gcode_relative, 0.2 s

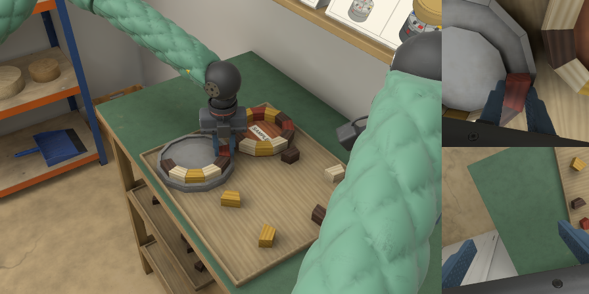R 835 -344 337, 0 0 -100, 0 100 0, 110. L 798 153 52, 0 0 -100, 92 -39 0, 27. Camera 451 -649 823, 29 70 -66, 91 -42 -4

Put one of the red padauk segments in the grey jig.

T2 G91 G1 X0.1 Y0.4 Z-3.2 A0.0 B0.0 C0.0 S0.0
